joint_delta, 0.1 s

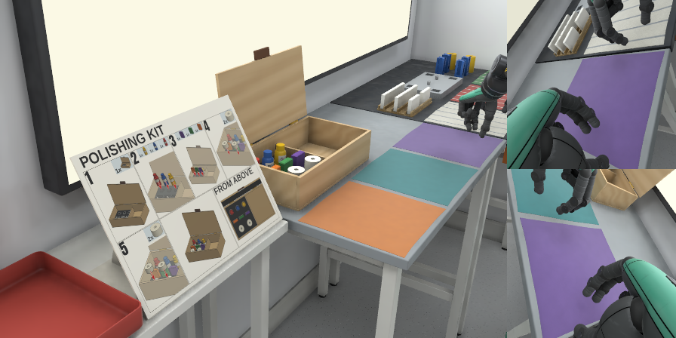R joints 53 61 -56 133 57 -64 22, 408 -98 897, 1 0 -100, 71 71 1, 35, tips 15 21 124, 24 71 125, 6 72 125, -10 40 66, -21 39 60. L joints 86 67 -90 133 62 -51 29, 409 102 897, 1 -1 -100, -71 71 -1, 35, tips 15 -22 124, 23 -72 125, 7 -72 125, -10 -40 66, -21 -39 60. Torso joints 235. Base. Camera 86 1621 1439, 52 -75 -42, -82 -57 0

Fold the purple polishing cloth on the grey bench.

R467496480494449528511499t500501500i500500500m500500500r500501500l501500500 L465496483491447526513499t500500500i501500501m500501500r499500500l500500500 B500500500
